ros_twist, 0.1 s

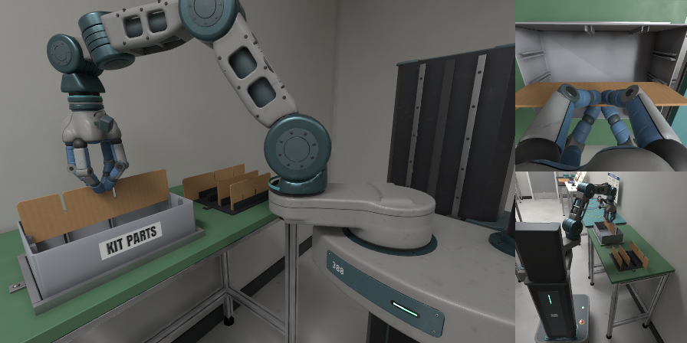R 484 -414 156, 0 0 -100, 86 -51 0, 4, tips 0 -11 155, 11 0 157, 0 12 156, -12 0 156. Base. Camera 491 216 307, -54 -80 -24, -83 56 -3

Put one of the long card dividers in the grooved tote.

twist: {linear: {x: -0.004, y: 0.000, z: -0.104}, angular: {x: 0.00, y: 0.00, z: 0.00}}
gripper: {position: 0.000}
thumb: {thumb_x: 0.000, thumb_y: 0.000, thumb_z: 0.000}
index: {index_x: 0.000, index_y: 0.000, index_z: 0.000}
middle: {middle_x: 0.000, middle_y: 0.000, middle_z: 0.000}
ring: {ring_x: 0.000, ring_y: 0.000, ring_z: 0.000}
cmd_vel: {linear: {x: 0.000, y: 0.000}, angular: {z: 0.00}}
